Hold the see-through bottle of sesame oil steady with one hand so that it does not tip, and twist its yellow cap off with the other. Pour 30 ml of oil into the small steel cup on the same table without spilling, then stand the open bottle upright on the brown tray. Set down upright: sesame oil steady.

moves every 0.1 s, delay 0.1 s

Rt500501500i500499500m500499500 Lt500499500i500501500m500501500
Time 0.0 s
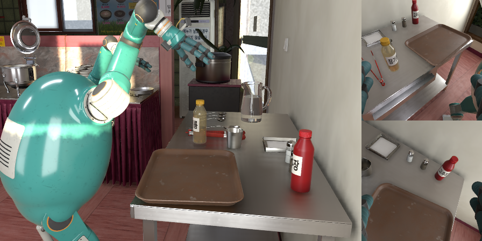C515 R514525524572569502530471409126t500425646i512574647m488574647e449509589 L446540628559548435424504435126t500575645i512426647m488426647e377575685

R500501504501502501500t500509500i500491500m500491500 L503503499t500491500i500509500m500509500
R501503511502504502500t500512500i500488500m500488500 L508508498499499499500t500488500i500512500m500512500
R502505520503507503500t500511499i500489499m500489499 L514514497498498499500t500489500i500511500m500511500
R502507527504510504500t500508499i500490499m500490499 L519519497498497498500t500492500i500511500m500511500
R502509531505512505500t500506500i500489500m500489500 L522522496498497498500t500494500i500510500m500510500
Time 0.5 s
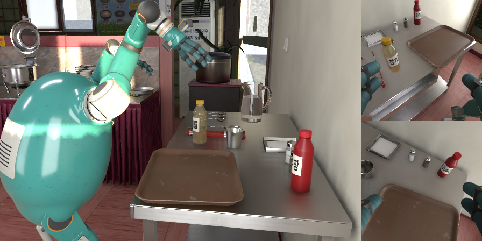C515 R514526529570571499526474407108t500437646i512562647m488562647e449514592 L450544627560547435425504434109t500564646i512438647m488438647e378578684

R503510533506513506500t500506500i500488500m500488500 L524524495498497498500t500494500i500504500m500504500
R503510533506514506500t500506500i500488500m500488500 L526524494498496498500t500494500i500504500m500504500
R503510533506514506500t500507500i500488500m500488500 L526525494498496498500t500501500i500503500m500503500
R503511533506514506500t500508500i500488500m500488500 L526525495497497498500t500491501i500512500m500512500
R503511532507514506500t500509500i500490500m500490500 L526525495497497498500t500499500i500500499m500500499
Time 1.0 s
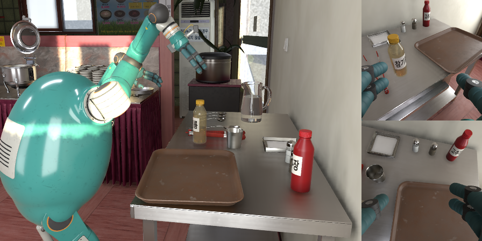C515 R515532548559580489501486401078t500448646i512543647m488543647e447532600 L465558624566541437430503429091t500556646i512448647m488448647e381589680

R503511531507514506500t500509500i500495500m500495500e498514503 L526525494498496498500t500488500i500507500m500507500
R503511530507514507500t500509500i500496500m500496500 L525525494498496497500t500502499i500495500m500495500
R502511530507514506500t500509500i500498500m500498500 L525525494497496498500i500496500m500496500
R503512529506514506500t500503500i500496500m500496500 L526526494497496498500t500505499
R503511528506514506500t500511498i500489498m500489498 L526525494498496498500
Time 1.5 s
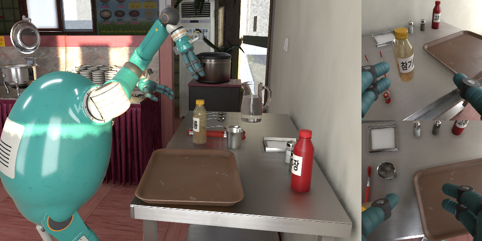C515 R516539565545588485474496403056t500461646i512534647m488534647e447541602 L479571622572535440435502424086t500552646i512449647m488449647e384599673

R503512527507514506500t500503500i500498500m500498500 L526525494498496498500
R503511527507513506500i500503500m500503500e501499500 L526524494498497497500
R503512526507513506500e494493500 L526524494497497497500
R502511524506513506500e493489499 L523523495497496498500
R501509520505511505500e496488498 L520519495498496499500
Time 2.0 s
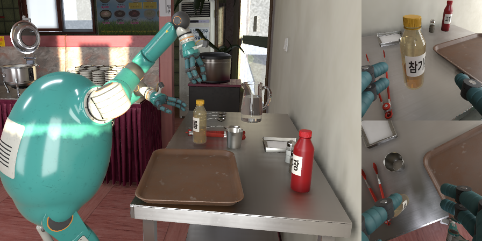C515 R517545578531594485452502412050t500465646i512532646m488532646e448542602 L493583619576529442440501420088t500553645i512448647m488448647e388609665

R501506515504508503500e497492499 L515514496499498499500
R501505510503506502500e498494499 L511511497499499499500
R501503506502504502500e499496499 L506507499
L502500500500499499500
R500502500
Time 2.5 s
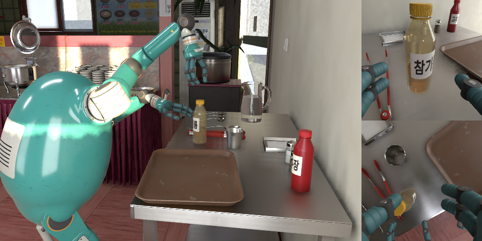C515 R517548586523596487439503421052t500465646i512534646m488534646e446538601 L501590617579526445443500418088t500553645i512448647m488448647e391612660

hold
hold
hold
R501502504501502501500 L504503498t500498500i500501500m500501500
R501504509502505502500e500495499 L510506495
R502507513504508503500e499490498 L515508491t500499500
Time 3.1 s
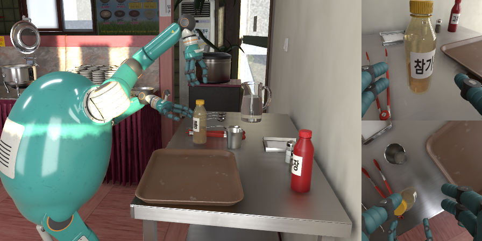C515 R518549587521597487437503422052t500465646i512534646m488534646e447538601 L502591617579526445443500418087t500552645i512448647m488448647e391613660

R502508516505510504500e501490498 L518508488t500496500i500504500m500504500
R503510518505512506500e504489497 L521508486i500505500m500505500
R503512520506513506500e505490497 L523508485i500505500m500505500
R503511521507514505500e505490497 L521504485t500498500i500505500m500505500
R503513520506513506500e506492497 L517503487t500494500i500507500m500507500
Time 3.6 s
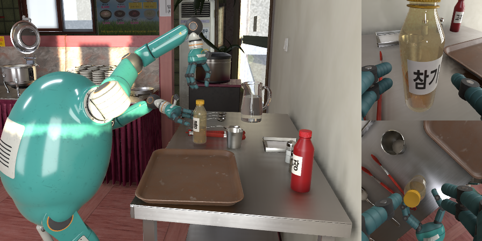C515 R519554596510599493422503438052t500465646i512534646m488534646e448532600 L513595610579525445443500418078t500548645i512453647m488453647e399612654

R502511518505511505500e505491497 L513501491t500491500i500512500m500512500
R502508515505510504500e502489496 L509499494501500500500t500491500i500512500m500512500
R501508511504507503500e503491497 Lt500489500i500512500m500512500
R501503507503504502500e501492497 Li500501500m500501500
R500504504501502501500 Lt500494499i500503499m500503499
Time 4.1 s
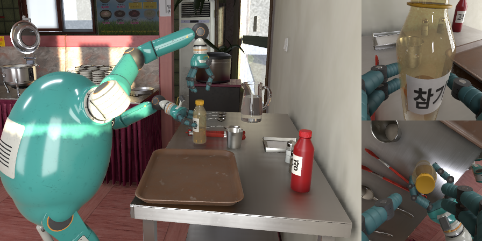C515 R520559604501600499412501453052t500465646i512534646m488534646e450527598 L518595606579526445443500418055t500538646i512466647m488466647e405610651

R500501501500501500500 Lt500484496i500512497m500512497
Lt500476493i500522495m500522495
Lt500476493
R500501500t500501500 Lt500473492i500524494m500524494
R500505500t500506499i500496500m500496500
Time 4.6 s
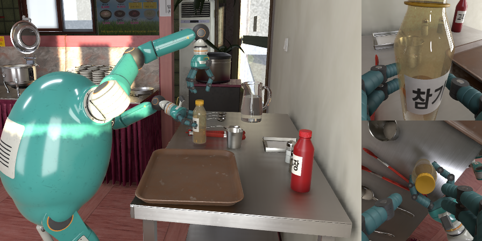C515 R520560605500600500411500455052t500465646i512534646m488534646e450527598 L518596606579526445443500418052t500535645i512467646m488466646e405611651

R501509499t500502500i500498501m500498501e497499500
R501514499t500508498i500494499m500494499e495495499
R500517499t500499500i500500501m500500501e493495499
R500518499i500501500m500501500e495498500
R500516500t500502501i500497500m500497500e496502501
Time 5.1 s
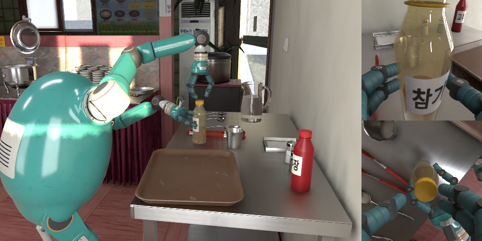C515 R520567605500600500411500455043t500470645i512530647m488530647e448526598 L518596606579526445443500418052t500535645i512467646m488466646e405611651

R500513500i500495500m500495500e497505502
R500509500t500504500i500495500m500495500e500502501
Rt500505500i500495500m500495500e500500500
Rt500505500i500495500m500499500
Rt500505500i500501500
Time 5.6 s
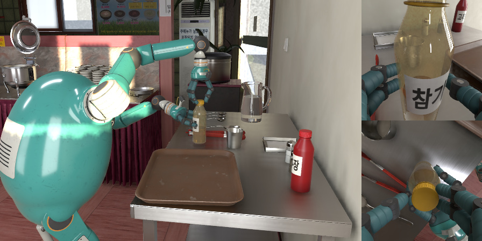C515 R520572605500600500411500455036t500473645i512526647m488526647e447527598 L518596606579526445443500418052t500535645i512467646m488466646e405610651

Rt500505500i500501500m500501500
Rt500505500
Rt500504500
Rt500504499i500495499m500496499
Rt500513495i500487497m500487497
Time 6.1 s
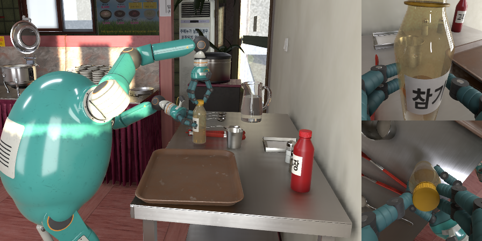C515 R520572605500600500411500455030t500480646i512527647m488527647e447527598 L518596606579526445443500418052t500535645i512467646m488466646e405610651

Rt500522490i500480494m500480494
Rt500524488i500478493m500479493
R500500500500499500500t500525488i500478493m500478493
R500500500500492500500
R500499501500483500500
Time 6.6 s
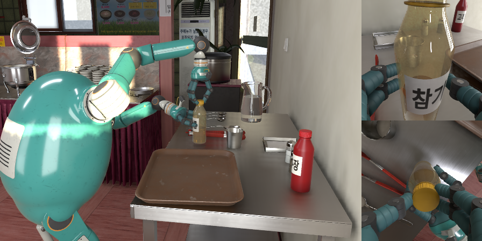C515 R520572605500600500412499453026t500482645i512524647m488525646e447527598 L518596606579526445443500418052t500535645i512467646m488466646e405610651

R500499501500472499500m500479493
R499499501500467499500
R499499501500478500500
R500499501500492500500
hold
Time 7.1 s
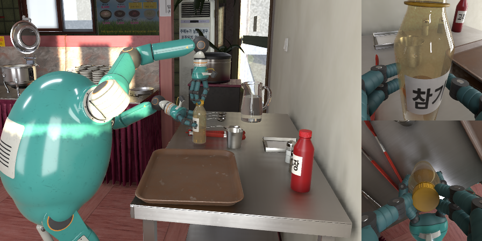C515 R519572605500600500438500421026t500482645i512524647m488524646e447527598 L518596606579526445443500418052t500535645i512467646m488466646e405610651

hold
R500499500500492500500e498494498
R499499500500482500500t500523489i500480493m500481494
R499499501500472499500t500522490
R499499501500464499500t500521490i500481493m500482494
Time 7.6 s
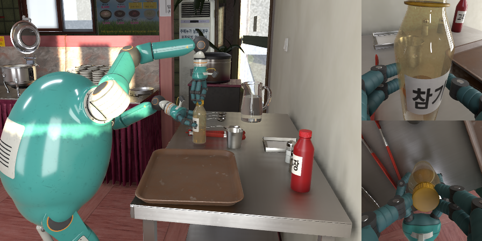C515 R519572605499600499450499413026t500482645i512524647m488524646e446525598 L518596606579526445443500418052t500535645i512467646m488466646e405611651

R499499501500456500500i500481494e498493498
R498499501500450500500t500521491i500482494m500483495e499489495
R498499500500447500500
R498500500500446500500e497491496
R498499499500446499500
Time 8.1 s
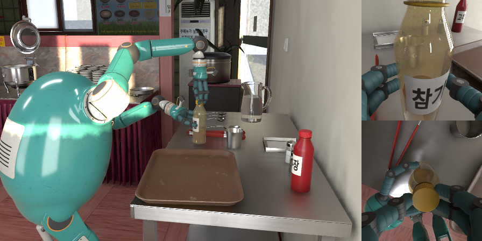C515 R518572605500600500532500405026t500482645i512524646m488525646e445522596 L518596606579526445443500418052t500535645i512467646m488466646e405611651

R499499499500447499500e497489495
R499499499499447500500e499496498 L500500499
R499499498499446500500
R499499499500446500500
R500499499500447500500e500500500
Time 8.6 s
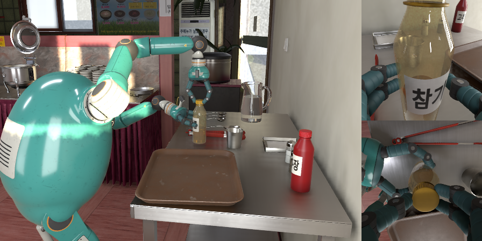C515 R518572604500600500597500478026t500482645i512524646m488524646e444518595 L518596606579526445443499418052t500535645i512467646m488466646e405611651

R501499498499447499500
R501499498499446499500e500502501
R501499498500446500500
R501499499500446500500e503500500
R502499499499447500500
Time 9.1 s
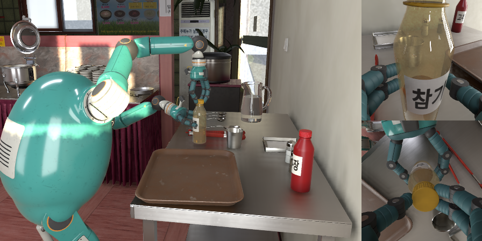C515 R518572603500600500571500571026t500481645i512524646m488524646e444518594 L518596606579526445443499418052t500535645i512467646m488466646e405611651

R502499500499447499500
R502499500500446499500e502502501
R502499500499446500500
R502499501499447500500e502503501
R502499501500449499500
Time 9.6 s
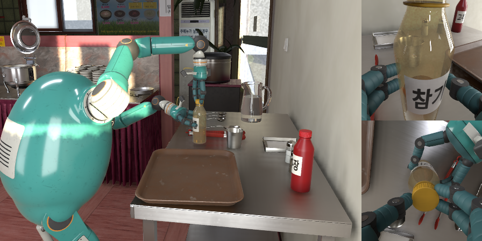C515 R519572603500600500467500595026t500481645i512524646m488524646e445518594 L518596606579526445443500418052t500535645i512467646m488466646e405611651

R501499501500458499500
R500499501499470500500
R501498500499484500500
R501496500500495500500
hold
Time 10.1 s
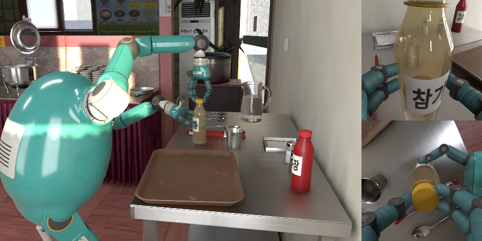C515 R520571604500600500421500561026t500482645i512524646m488524646e446517594 L518596606579526445443500418052t500535645i512467646m488466646e405611651

R499499500500500500500
hold
R500500500
R500499500
R500494500
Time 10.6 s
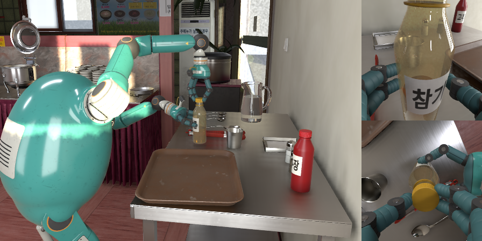C515 R519570604500600500421500561026t500482645i512524646m488524646e445516594 L518596606579526445443500418052t500535645i512467646m488466646e405611651

R501488499
R507485492500502500500
R515487484500503500500 L501499500
R524492473500505500500 L503492497498500502500
R530496466500507500500 L505482494495499505500
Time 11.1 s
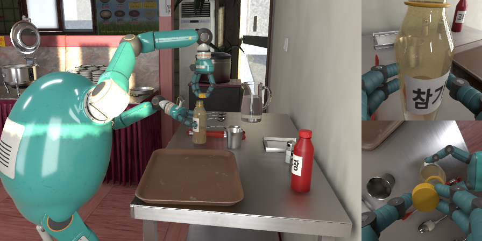C515 R524564599500600500423500564026t500482645i512524646m488524646e449514592 L518595606579527445443499418052t500535645i512467646m488466646e405611651

R533499463500508500500e530492488 L507476490492499508500
R533502462500509500500 L508476488491499511500
R533505462500509500500 L509480485490498513500e521485490
R533507463500509500500 L509486484489497513500
R533510463500510500500 L509492482488497513500
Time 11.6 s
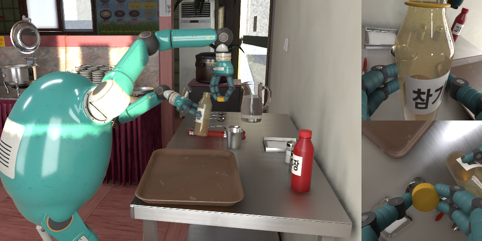C515 R542565579499600500434499575026t500482645i512524646m488524646e466511586 L523585599575532442447475419052t500535645i512467646m488466646e414603648

R532511464500511499500 L508495483488498513500
R531514464499511499500e534506483 L508499484488498513500
R531517465500511500500e533508481 L507501483488497513500
R530522467500512500500e532512482 L507503483488497513500
R528527469500513499500 L507506483488497514500
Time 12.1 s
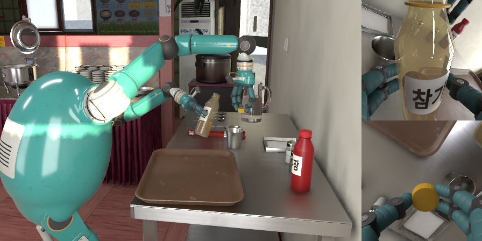C515 R560572559499600500452499588026t500482645i512524646m488524646e485514577 L527583590569536437461445426052t500535645i512467646m488466646e422598641

R524532473500513499500 L507507484488497514500
R521536476500513500500 L507506484488498513500
R516542482500512500500 L506506484488498513500
R512546487500510499500e516523495 L506506484488497513500
R507544493500507499500 L506506485487497513500
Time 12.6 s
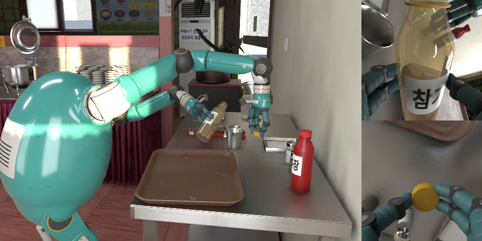C515 R571593546499600500474500597026t500482645i512524646m488524646e500526570 L531587581562537431481422441052t500535645i512467646m488466646e427596634

R503539497500505500500 L506505486487498512500
R501533499500503500500 L506504487489498511500
R500526500 L505504488490498511500
R500518500 L504503491492499509500
R500512501 L503501493493499507500
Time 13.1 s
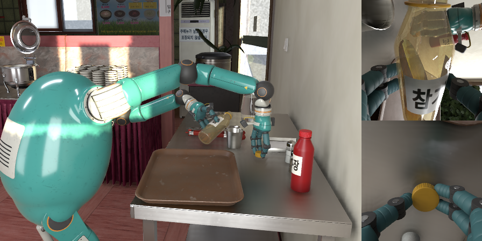C515 R573610544500600500480500598026t500482645i512524646m488524646e504537570 L534590574557535426500409458052t500535645i512467646m488466646e431594627

R500506500 L502501495495499505500
L501501496497499503500
L501500499
hold
hold
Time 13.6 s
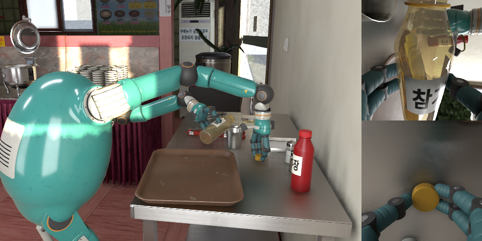C515 R573613544500600500480500598026t500482645i512524646m488524646e505539570 L535591571555533424509407465052t500535645i512467646m488466646e432593624

hold
hold
hold
hold
R500502500
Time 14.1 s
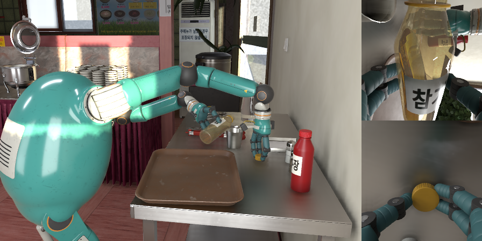C515 R573613544500600500480500598026t500482645i512524646m488524646e505539570 L535591571555533424508407465052t500535645i512467646m488466646e432593624

R500505500
R500506501
R500506501
R499506500
R499506500
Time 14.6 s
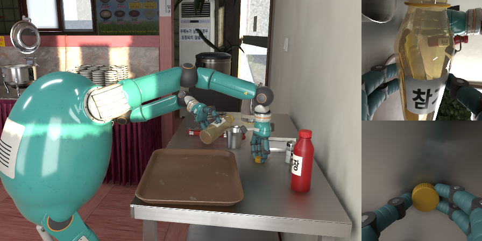C515 R573616544500600500480500598026t500482645i512524646m488524646e505540570 L535591571555533424508407465052t500535645i512467646m488466646e432593624

R500500500
hold
hold
hold
hold
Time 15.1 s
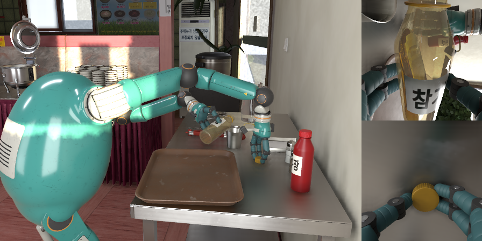C515 R573616544500600500480500598026t500481645i512524646m488524646e505541570 L535591571555533424508407465052t500535645i512467646m488466646e432593624

hold
hold
hold
hold
hold
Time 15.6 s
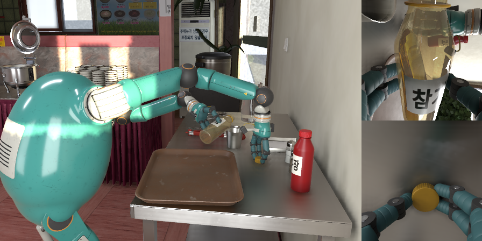C515 R573616544500600500480500598026t500481645i512524646m488524646e505541570 L535591571555533424508407465052t500535645i512467646m488466646e432593624

hold
Rt500514495i500489497m500489497 L505497497498499502500
Rt500503499i500497500m500497500 L510495495496498504500
Rt500499500i500501500m500501500 L508496496494499505500
R499500500t500498500i500502500m500502500 L502499498493500505500
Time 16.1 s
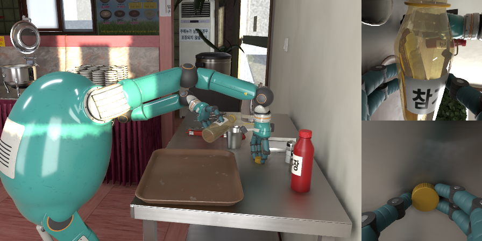C515 R573616544500600500480500598028t500480645i512525647m488525647e505541570 L538589570555532423512406469052t500535645i512467646m488466646e433590623

R499497500t500497500i500503500m500503500 L500500500493500506500
R500492500t500494500i500505500m500505500 L500500501494499506500
R500486500t500485500i500512500m500512500 L500499500496500504500
R500481499i500508500m500508500 L500500500497500503500
R500476499500500499500i500504500m500504500
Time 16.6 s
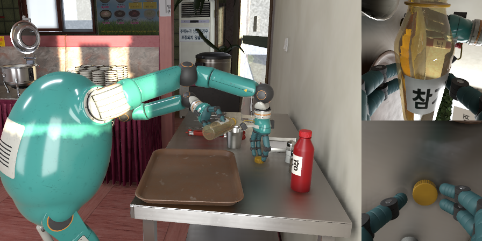C515 R573612544500600500480500598048t500469646i512534647m488534647e504539570 L538589570552529420521404479052t500535645i512467646m488466646e434588621

R499472499501500498500 L500500500499500501500
R498469499501500494500
R498468498501500490500e483474508 L499499500499500500500
R497469497502500487500 L499499500
R496471496503501486500
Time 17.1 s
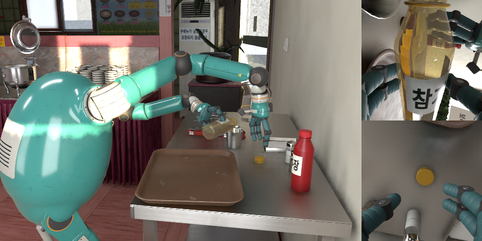C515 R572595544512599502480500598055t500463645i512535647m488536647e499529572 L538589570552528419523404482052t500535645i512467646m488466646e435588621

R496473496502501485500 L500501500499500501500
R496474496502500484500
R495473494502500484500
R494473491502500486500e479479503
R494475491502500489500e483481500 L500499500
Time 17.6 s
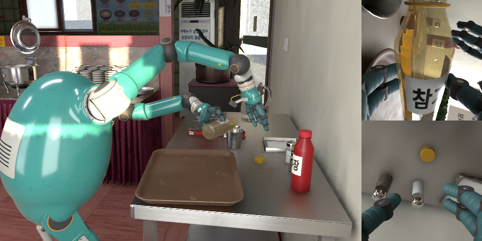C515 R571582541538592506481501598055t500463645i512535647m488536647e487517577 L538590570552527419523404483052t500535645i512467646m488466646e435588621

R495479491501500492500e488485498
R496484493
R497492495500500499500
R499496498
R500498499
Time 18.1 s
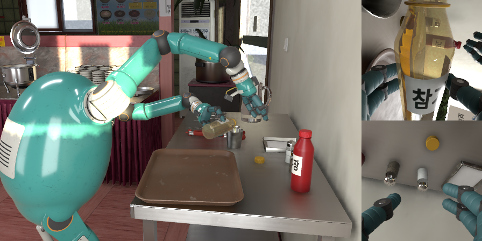C515 R569571537549587508481502598055t500463645i512535647m488536647e481510577 L538589570552527419523404482052t500535645i512467646m488466646e435588621

hold
hold
L500499500502500499500
L500499500504500496500
L500499500507500493500
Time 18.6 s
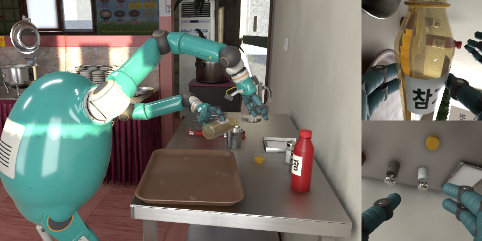C515 R569571537549587508481502598055t500463645i512535647m488536647e481509576 L538589570552528419522404480052t500535645i512467646m488466646e435588621

L499500500509500492500
L499500500511500491500
L500500500511500490500
L500499500511500490500
L499499499510501491500
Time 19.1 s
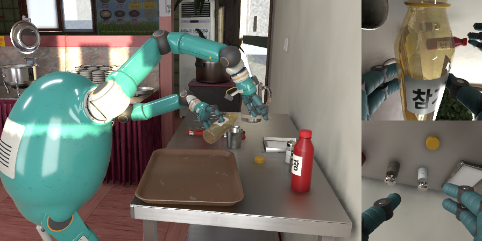C515 R569571537549587508481502598055t500463645i512535647m488536647e481509576 L538589570558534426506408462052t500535645i512467646m488466646e433590623

L500499500508501493500
L500500500505500495500
L500500500503500497500
hold
hold
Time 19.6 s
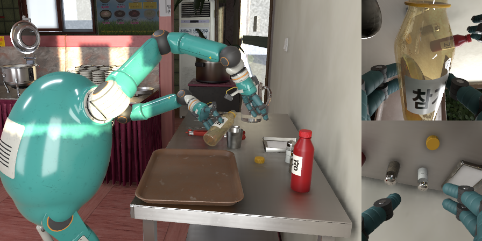C515 R569571537549587508481502598055t500463645i512535647m488536647e481509576 L538590570561536429497412452052t500535645i512467646m488466646e433591625

hold
hold
hold
hold
L498499498502501498500
